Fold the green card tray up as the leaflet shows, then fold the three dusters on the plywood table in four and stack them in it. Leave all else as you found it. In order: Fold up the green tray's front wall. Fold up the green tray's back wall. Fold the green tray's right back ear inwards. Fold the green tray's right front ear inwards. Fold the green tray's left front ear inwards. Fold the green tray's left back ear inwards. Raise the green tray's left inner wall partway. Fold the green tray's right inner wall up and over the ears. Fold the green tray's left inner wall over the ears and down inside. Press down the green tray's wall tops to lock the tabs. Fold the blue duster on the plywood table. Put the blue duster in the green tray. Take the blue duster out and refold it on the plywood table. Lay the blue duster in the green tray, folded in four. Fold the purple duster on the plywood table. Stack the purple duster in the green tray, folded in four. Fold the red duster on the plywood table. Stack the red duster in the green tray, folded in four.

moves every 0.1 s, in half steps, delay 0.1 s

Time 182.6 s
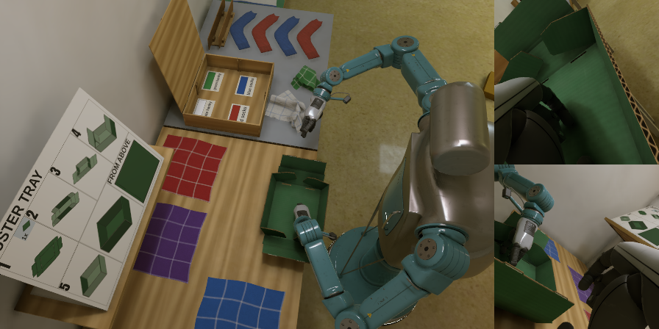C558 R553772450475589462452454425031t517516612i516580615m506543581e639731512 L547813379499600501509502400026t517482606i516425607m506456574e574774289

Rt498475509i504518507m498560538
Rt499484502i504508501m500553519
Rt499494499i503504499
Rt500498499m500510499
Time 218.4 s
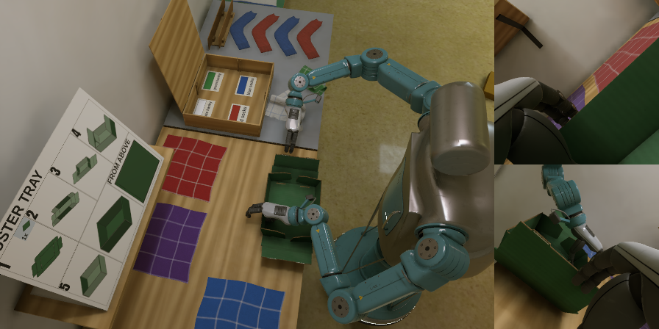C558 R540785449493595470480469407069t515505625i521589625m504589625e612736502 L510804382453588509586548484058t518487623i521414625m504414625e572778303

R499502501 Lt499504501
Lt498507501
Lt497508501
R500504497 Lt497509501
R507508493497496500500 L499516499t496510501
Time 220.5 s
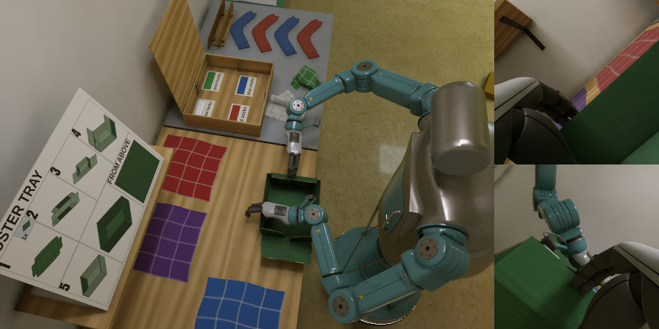C558 R540787422493588454487453413069t515505625i521588626m504589625e605744495 L509804383451587510585550485058t516487624i521414625m504414625e573778303

R496518487506500500500i500502500
R496518490507500499500i500501500 Lt496521497
R496516493507500499500 Lt496520498
R497512497i500499500 Lt496517498
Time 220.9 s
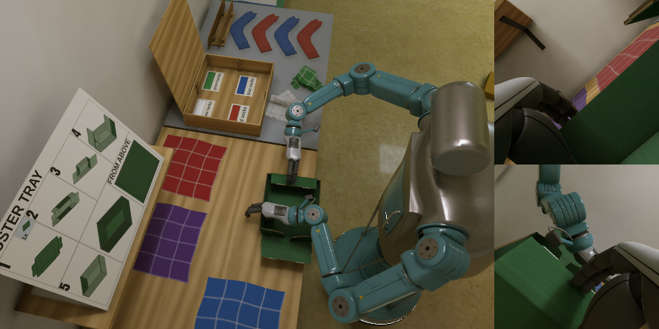C558 R539791419494590456487456411070t515505625i521590626m504589625e603745493 L509804383451587510585550485059t516488622i521414625m504414625e573778303

hold
hold
hold
R499506499504500499500m500499500
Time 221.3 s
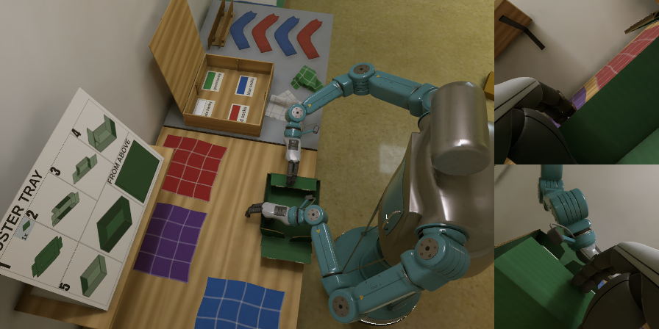C558 R539792418494590457487457411070t515505625i521589626m504590625e603745493 L509805383451587510585550485058t516488621i521414625m504414625e573779303

R499510496507500499500t500506500i500494500m500493500 L501520496
R499512493510500499500t500511500i500489500m500488500
R499514493511500497500t500511500i500489500m500488500 Lt495518499
R499514493513500499500t500499500i500499500m500499500
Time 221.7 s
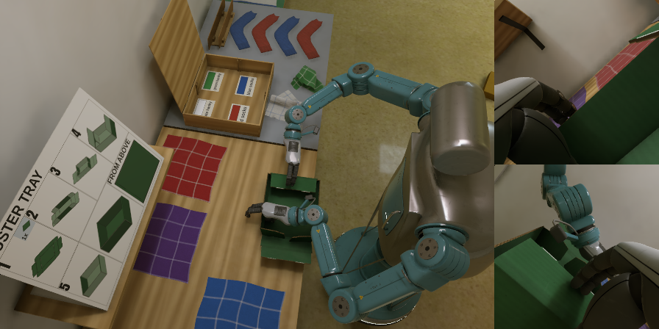C558 R539793418494592462487461409057t515512625i521582626m504584625e602744493 L509805383451587510585550485058t516488621i521414625m504414625e573779303

R499516496516500499500t500506499i500495499m500497499
R499518496517500497500t501517497i500489498m500494499
R499520493521500496500t502528494i500481497m500490499 L500520494
R499518493524500496500t502526494i500480497m500489499
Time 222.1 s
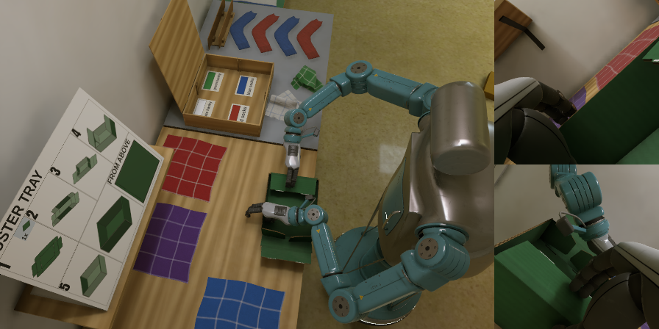C558 R539796417496596471486471405041t515522623i521577625m504579624e599742492 L509805383451587510585550485058t516488621i521414625m504414625e573779303

R499518493524500496500t501516497i499486498m500492499
R499516493517500497500t500507499i500494499m500498500
Rt500499501i500501501m500502501
Rt500497501i500503501m500504501
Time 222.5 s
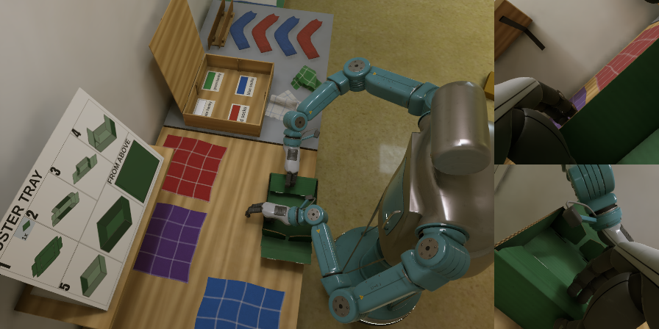C558 R539797417497599484485484402030t516526623i521569624m504572624e595737490 L509804383451587509585550485059t515488621i521414625m504414625e573779303

Rt500497501i500504501
Rt500498500m500502500 Lt497518499
Rt500498500i500502500
hold
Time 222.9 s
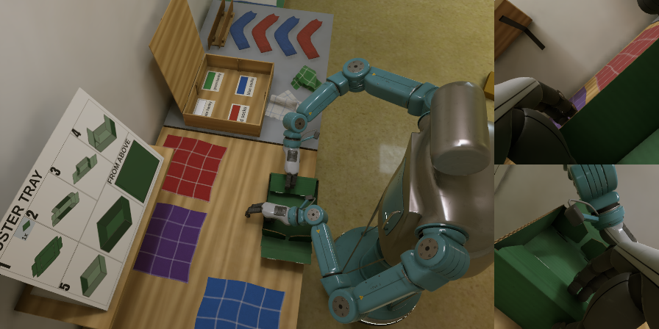C558 R539798416498599484486484402039t515521624i521573625m504575625e595737489 L509804383451587509585550485059t516488621i521414625m504414625e573779303

Rt500498500m500501500
hold
hold
R500508500507500499500t500498500i500502500m500500501
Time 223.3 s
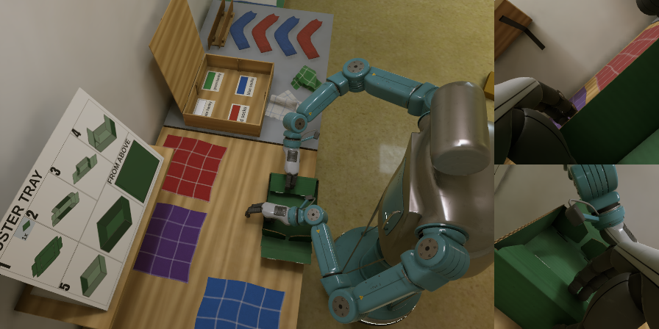C558 R539798416497599484486484402041t515519624i521574625m504576625e595737489 L509804383451587509585550485059t516488621i521414625m504414625e573779303

R500512500513500499500i500503500 Lt497516499
Lt497518499
Lt497516499
R499504501 Lt497518500
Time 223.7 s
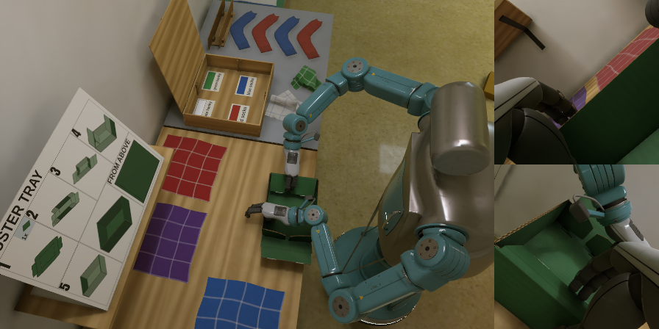C558 R539799416498599490485490402044t515518624i521577625m504577625e594735488 L509805383451587509585550485059t516488621i521414625m504414625e573779303

Ri500499500 Lt497516500
Rm500499500 Lt497518500
hold
R499506501504500499500t500505500i500496500 Lt497517499
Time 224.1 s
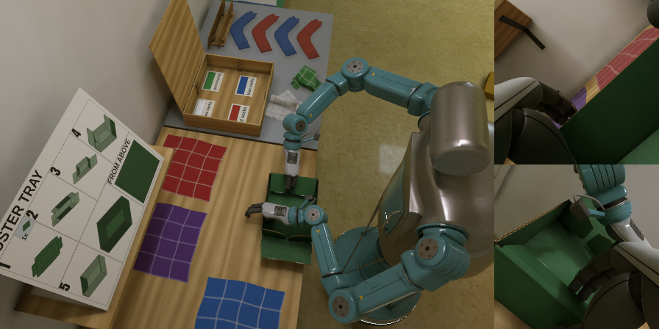C558 R539799416498599490486489402044t515518624i521576625m504577625e594735488 L509804383451587509585550485059t516488621i521414625m504414625e573779303

R499512501510500499500 L501520496
R499516501513500499500i500501500
R499516504511500497500t500504500i500501500 Lt497518499
R500516506508500497500i500502500
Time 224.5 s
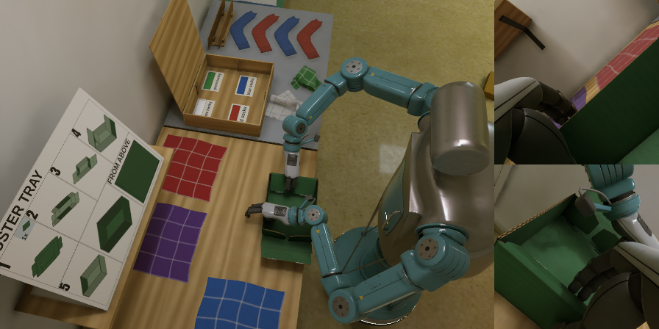C558 R539801417499600496485496401039t515522624i521575625m504576625e592734487 L509804383451587509585550485059t516488621i521414625m504414625e573779303

R500514506507500499500t500503500 Lt496518499
R499512507t500503500
R499510507t500503500 Lt497516499
R500510508t500503500 Lt496518499
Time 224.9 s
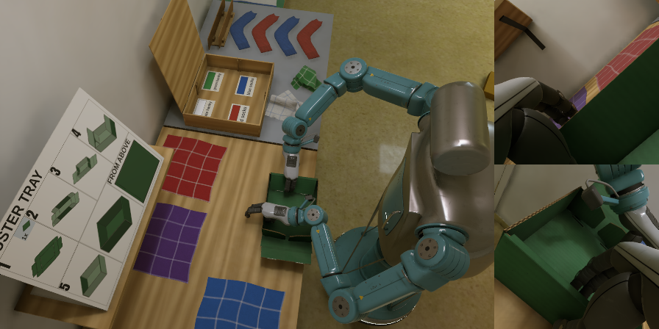C558 R539804418500600500486500401036t515526624i521577625m504576625e591734486 L509804383451587509585550485059t516489621i521414625m504414625e573779303

Rt500503500 Lt496516499
R500506506t500503500 Lt496518499
R500506503 Lt496516499
Rt499503500 Lt496518499
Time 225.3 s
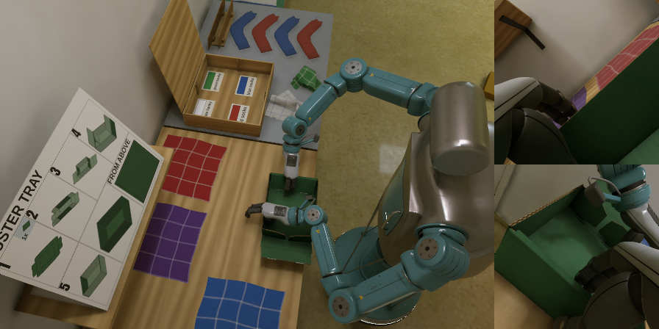C558 R539804419500600500485500401033t516529624i521577625m504577625e592734487 L509805383451587509585550485059t516489621i521414625m504414625e573779303

R499504501 Lt497516500
Rt500502500 Lt496518500
Rt500502500 Lt497516500
Rt500502500i500500501 Lt497518499
Rt500502500i500500501
Rt500502500i500499500
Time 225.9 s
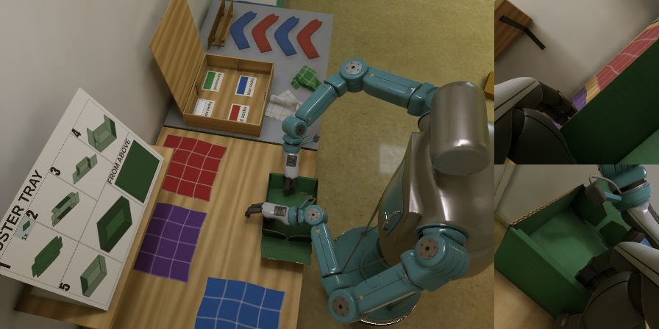C558 R539804419500600500485500401030t515532624i521577625m504577625e592734487 L509804383451587509585550485059t516489621i521414625m504414625e573779303

Rt500502500i500499499
Rt500502500 Lt497516499
Rt500494501i500493500m500494500 Lt497518499
R499502493501500499500t500480500i500497500m500498500 Lt497516499
R497502486504500499500t500480499 Lt497518499
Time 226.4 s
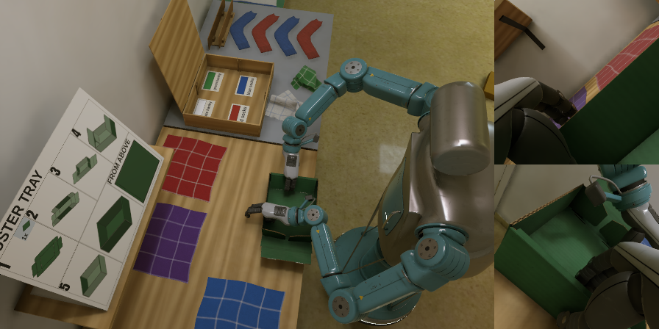C558 R539805419500600500485500401028t515534624i521577625m504576625e592734487 L509805383451587509585550485059t516489621i521414625m504414625e573779303

R497506486508500500500t500489499 Lt497516500
R497510489513500499500t500498500 Lt497518500
R499510493514500497500 Lt498516500
R497508497513500499500 Lt497518499
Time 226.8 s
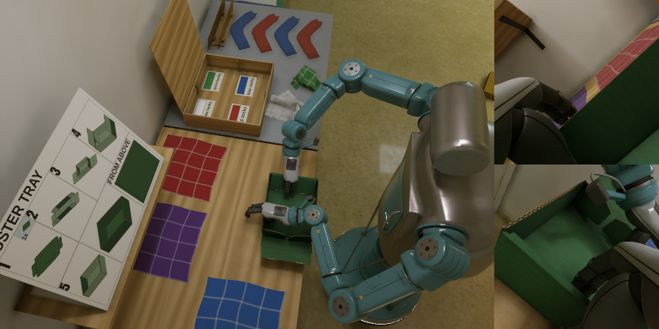C558 R539805417500600505486505401044t515517624i521575625m504575625e589733484 L509804383451587509585550485059t516489621i521414625m504414625e573779303

R497504500508500500500t500501500
R499504501m500501500
Ri500501500 Lt497518499
Lt498516499
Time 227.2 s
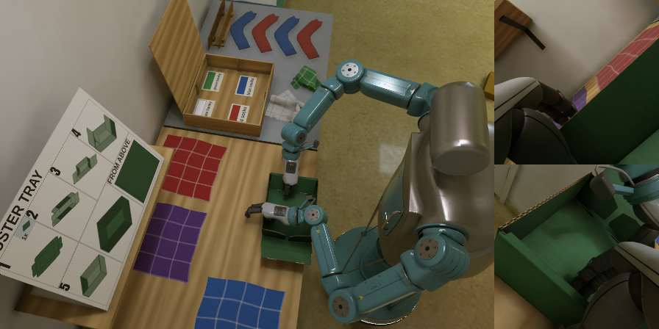C558 R539806417501599511486511402043t515518624i521575625m504576625e587731482 L509804383451587509585550485060t516489621i521414625m504414625e573779303

Lt497518499
Rt500505500 Lt498516499
R499502499501500499500 Lt497518500
Rt500505500 Lt498516500
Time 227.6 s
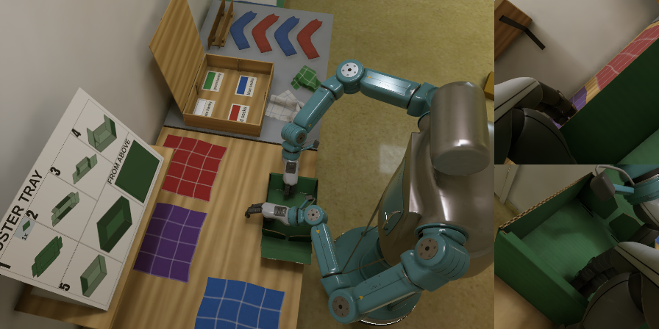C558 R539806417501599511486511402041t515520625i521576625m504576625e587731482 L509805383451587509585550485059t516489621i521414625m504414625e573779303

R499502501t500504500 Lt498518500
R500502506499500499500t500504500 Lt498516499
R499502507494500500500t500504500 Lt498518499
R500502508493500501500t500504500
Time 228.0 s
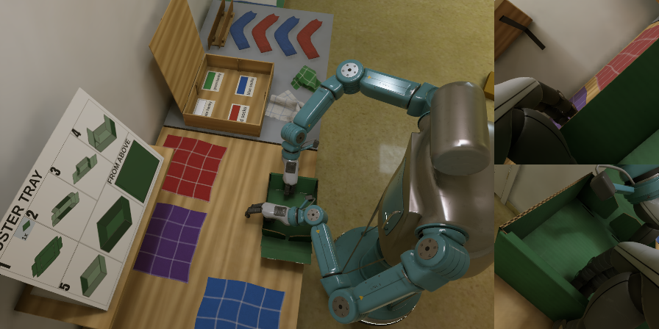C558 R539806417502599511486511402037t515525625i521577625m504577625e587731482 L509804382451587509585550485059t517489621i521414625m504414625e573778303

R500502508490500501500t500504500 Lt498516499
R500500508487500501500t500504500i500499500m500499500 Lt498518499
R500500508484500501500t500504500i500499500 Lt498516499
R500502511484500501500t499504500 Lt498518500
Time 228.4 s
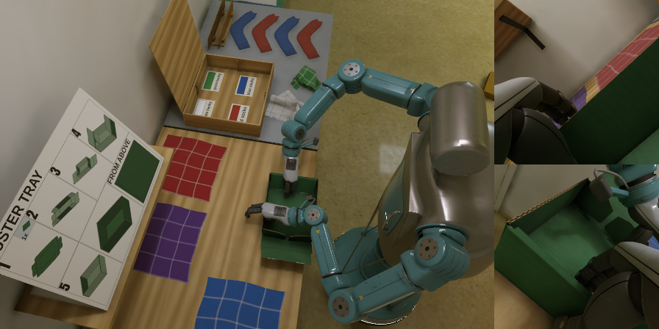C558 R539806418500600503486503401034t516529625i521578625m504578626e590734484 L509805382451587509585550485060t517489621i521414625m504414625e573779303

R500502511483500503500i500499500 Lt498516500
R499502510482500504500t500504500i500499500 Lt498518500
R499502507484500501500t500504500i500499500 Lt498516499
R499500504492502500500t500504500i500499500
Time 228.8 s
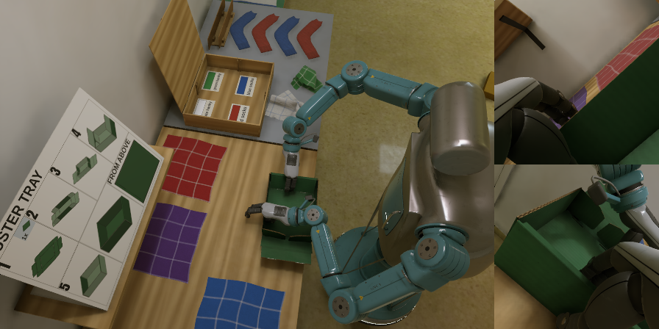C558 R539806419498600492486492401031t515533625i521578626m504578626e594738488 L509804382451587509585550485059t517489621i521414625m504414625e573778303

Rt500504500 Lt498518499
R499500501t500502499i500497500 Lt498516500
Rt501512495i500490498m500494498 Lt498518500
Rt503522490i499483497m500490497 Lt498516500
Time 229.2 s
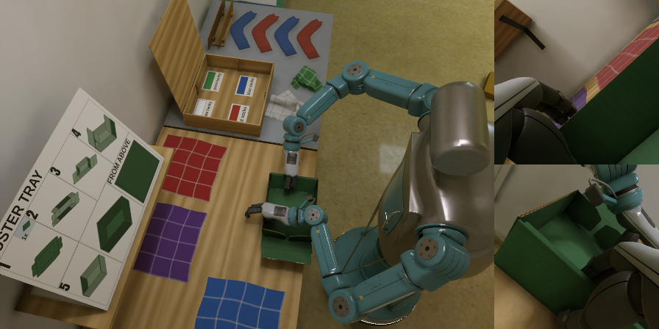C558 R540806420498599488485488402028t515535625i521579626m504579626e596740489 L509805382451587509585550485060t517489621i521414625m504414625e573778303

Rt503526488i499481496m500489497 Lt498518499
Lt498516499
Lt498518499
Lt498516500
Lt498518500
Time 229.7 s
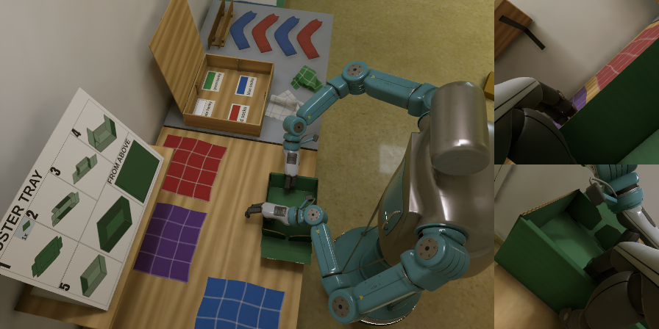C558 R540807420498599488485488402020t515539623i521573625m504574625e596740489 L509804383451587509585550485060t516489621i521414625m504414625e573778303

R499500496 Lt499516500
R497500492503500500500 Lt498518499
R497498489
R496498493499498501500
R496500499493498501500 Lt500516499
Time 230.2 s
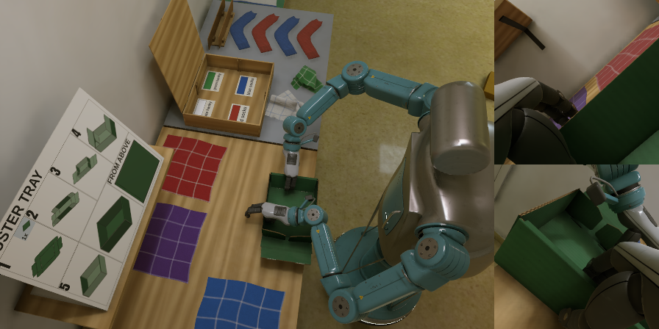C558 R540807420498599489485489402020t515538623i521573625m504573625e595739488 L509804382451587509585550484060t515489621i521414625m504414625e573778303

R497500503490500501500 Lt500518499
R497500503487502501500 Lt501516500
R497500503490500501500 Lt501518500
R499500501493500501500 Lt501516500
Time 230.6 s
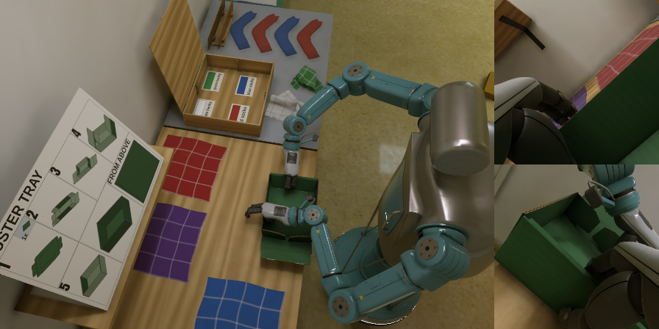C558 R540807420497599483486483403019t516539623i521573625m504573625e597742489 L509804382451587509585550484060t515489621i521414625m504414625e573778303

Lt501518499
Lt502516499
Lt501518499
Lt502516500
Lt501518500
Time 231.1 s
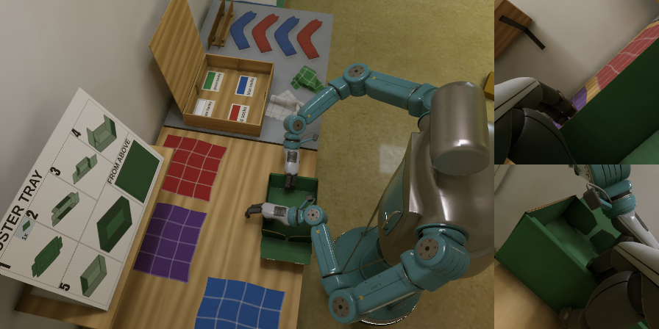C558 R540807420497598480486480403019t516540623i521573625m504574625e598743490 L509804382451587509585550484060t516489621i521414625m504414625e573778303

Rt502522490 Lt502516500
Rt501519492i500487497m500494498 Lt502518499
R497498494507500499500t500508497i500495499m500497499 Lt502516499
R497498489517500497500t500499500i500501500m500501500 Lt502518499
R496498484523500497500t500499500 Lt502516500
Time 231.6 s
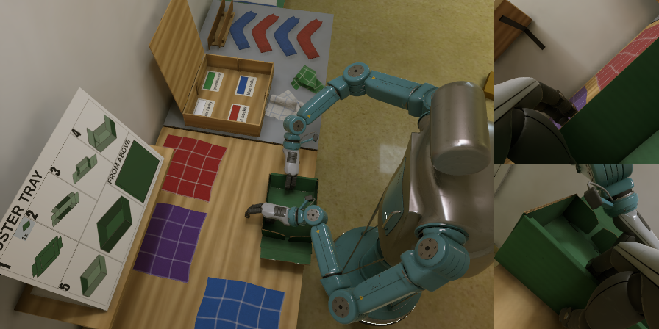C558 R540806420498599484486484402020t515538623i521573625m504573625e597742489 L509804382451587509585550484060t516489621i521414625m504414625e573778303

R496500484525500497500t500500499i500503500m500503500e465458476 Lt502518500
R497502489530500496500 Lt502516500
R499504490530500496500m500502500 Lt502518499
R497504494520500497500t500507498i500501500 Lt502515499
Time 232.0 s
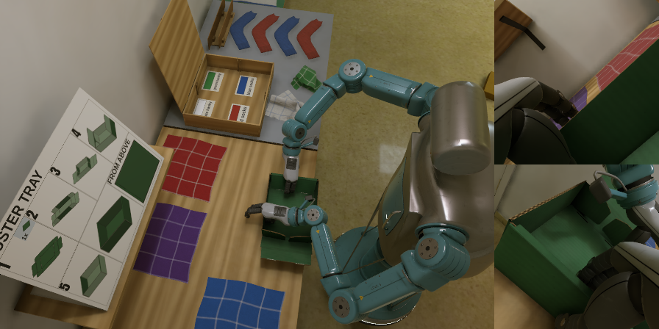C558 R539807418500600503486503401030t516531624i521576625m504576625e591734485 L509804382451587509585550484060t516490621i521414625m504414625e573778303

R497502497t500508498 Lt502518499
Rt500510497 Lt502516500
Rt499510497i499499500 Lt501518500
Rt499511497 Lt502516500
Rt499505498i500497500m500499500 Lt502518499
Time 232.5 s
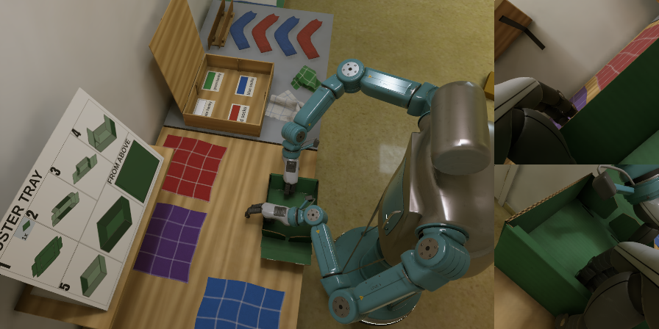C558 R539807417501600509486509401031t516531624i521577625m504577625e588731482 L509804382451587509585550484060t516490621i521414625m504414625e573778303

R499502499501500499500t501513496i500491499m500496500 Lt502516499
Rt502522492i500485498m500492499 Lt502517499
R499500501500502500500t503527489i500484496m500492498 Lt502515500
R499500501496502501500t502527489i500486497m500493498 Lt502518500
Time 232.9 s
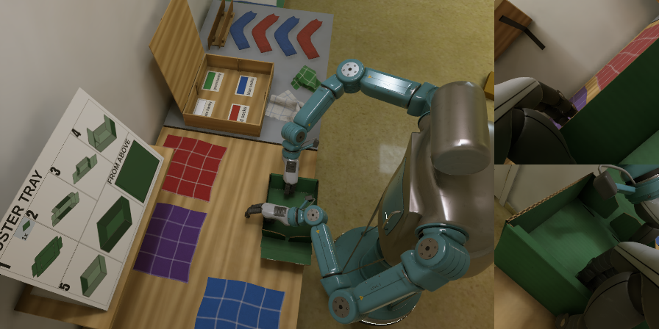C558 R539807418501600510486510401028t516532624i521574625m504575625e588731482 L509804382451587509585550484060t516490621i521414625m504414625e573778303

R499500501494500500500 Lt502516500
R499500501494500500500i499487497 Lt502517500
R497500503494500500500 Lt502515499
R497498503493500501500i499486496 Lt502517499
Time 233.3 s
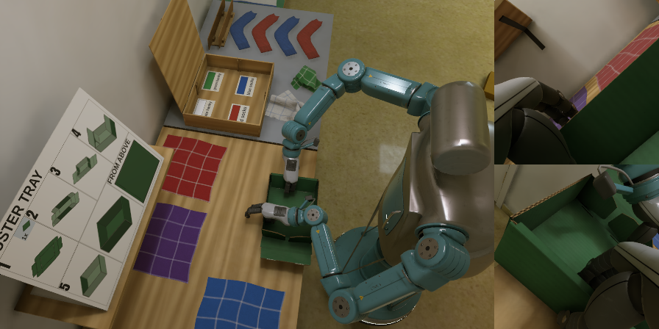C558 R539807418501600507485507401021t516536623i521571625m504571624e589732484 L509804382451587509585550484060t516490621i521414625m504414625e573778303

R497498503490500501500 Lt502516499
R499500501489500500500 Lt502518500
R499502501489500500500t502521491m501495499 Lt502516500
R499500501490500501500 Lt502518500
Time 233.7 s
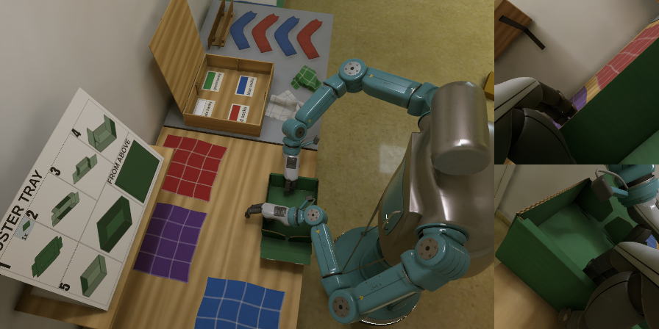C558 R540807419500600500485500401018t516538622i521570625m504571624e591734486 L509804382451587509585550484060t516490620i521414625m504414625e573778303

Lt502515500
Rt502521491i500485496m500493498 Lt502518500
Lt502515499
Lt502517499
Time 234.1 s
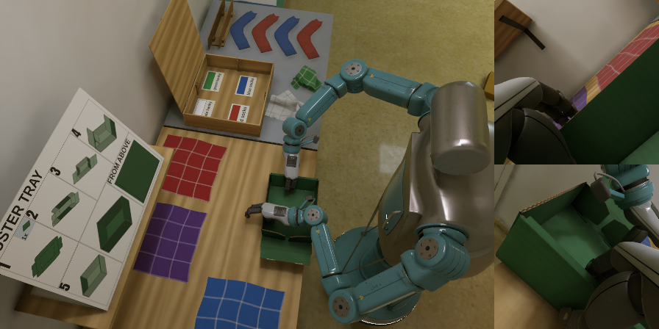C558 R540807419499600496485496401016t516539622i521569624m504570624e593736487 L509804382451587509585550484060t516490621i521414625m504414625e573778303

hold
Rt501520492 Lt502518500
Rm500496499 Lt502516500
Lt502518500
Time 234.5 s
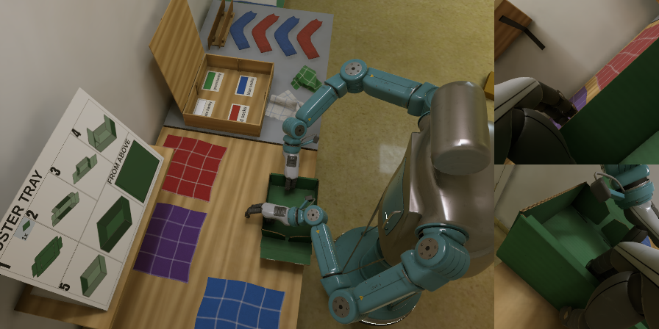C558 R540807420499600496485496401012t516540622i521567624m504568624e593736487 L509804382451587509585550484060t516490620i521414625m504414625e573778303

Lt502515500
Lt502517499
Lt502515499
hold
Lt502518500
Lt502516500
Lt502518500
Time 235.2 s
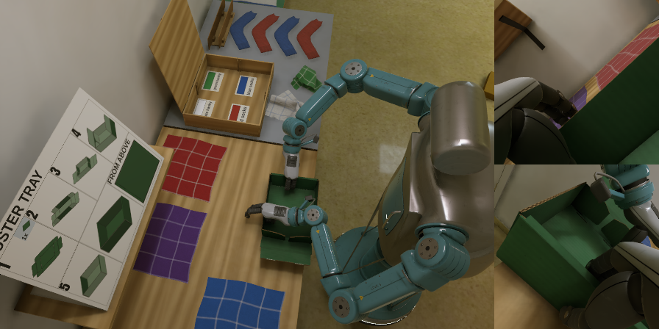C558 R540807420499600496485496401012t516540622i521567624m504567624e593736487 L509804382451587509585550484060t516490620i521414625m504414625e573778303

R497500497 Lt502515500
Lt502518500
R497500500m500496498 Lt502515500
R499498501 Lt502517499
R497500503t501520491i499486496m500494498 Lt502515499
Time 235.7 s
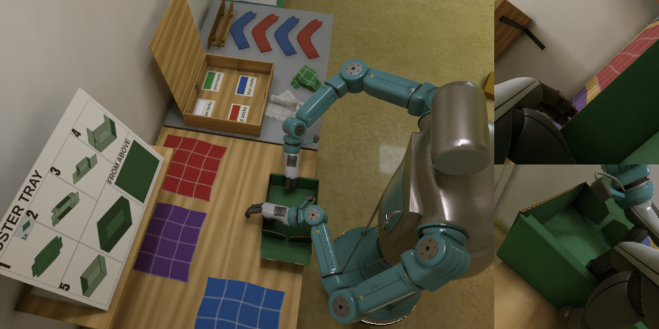C558 R540807420499600496486496401011t516541622i521567624m504567624e593736487 L509804382451587509585550484061t516490621i521414625m504414625e573778303

R497500503t501519492 Lt502517499
Lt502515500
R499500501t501518492i500487496m500495498 Lt502518500
R499500501t501518492m500495498 Lt502516500
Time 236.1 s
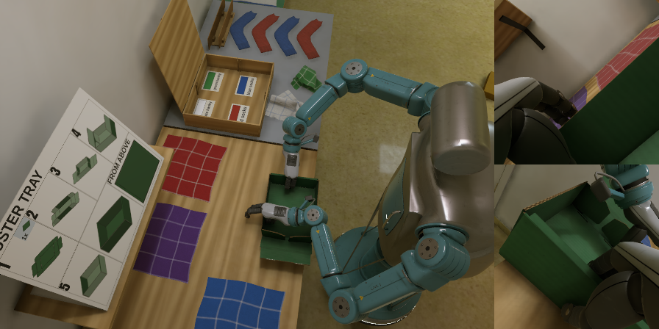C558 R540807420499600496486496401006t516544622i521564624m504565623e593736487 L509804382451587509585550484060t516490620i521414625m504414625e573778303

Ri500488496 L503520500t502517500
Lt502515500
Rm500495499 Lt502517500
Rt501518492
Lt502517499
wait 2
Ri499486496m501494498 Lt502515500
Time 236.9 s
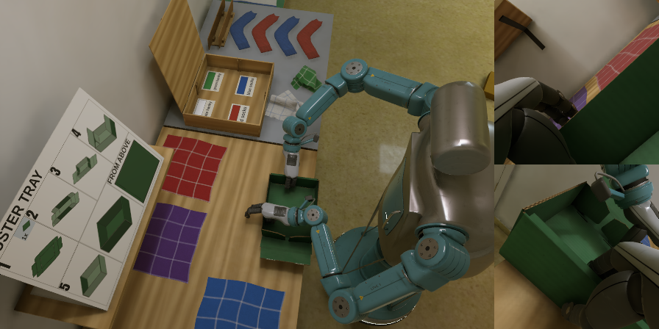C558 R540807421499600496485496401004t516545622i521563624m504564624e593736488 L509804382451587509585550484060t516490621i521414625m504414625e573778303

Lt502518500
Lt502515500
Lt502517500
R497502500504500499500t501520492i500486495 Lt502515500
R497504500510500499500 Lt502517499
R497504500511500500500
R499506499510500499500
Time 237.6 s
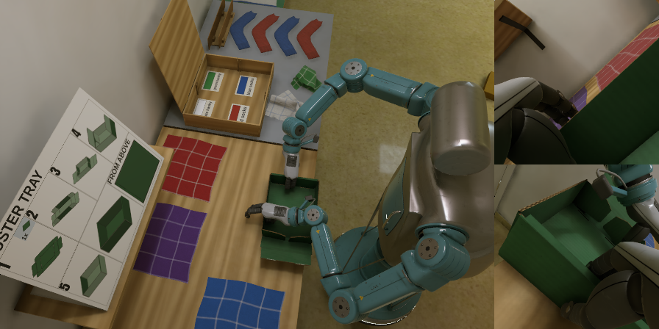C558 R540807421500600500486500401004t517545623i521563625m505564624e592735487 L509804382451587509585550484060t516490621i521414625m504414625e573778303

R499508499510500499500 Lt502515500
R499510499508500497500 Lt502518500
R499510499508500497500 Lt502515500
Lt502517500
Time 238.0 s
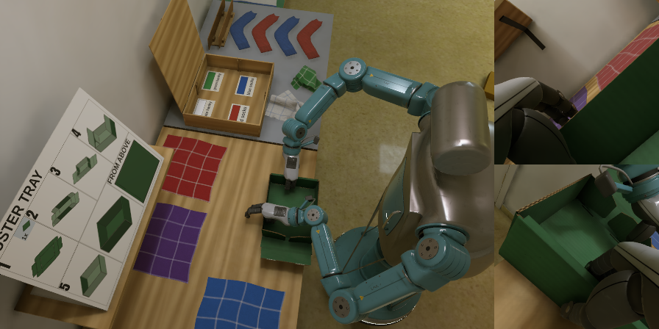C558 R540807420500600506485506401004t517544623i522563625m505563623e590733485 L509804382451587509585550484060t516490621i521414625m504414625e573778303

Lt502515500
Rt500521490 Lt502517500
Lt502517499
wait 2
L506510500t502519499i500497500m500497500
L508498500
R499510501 L506478500500504497500t501519499m500497500
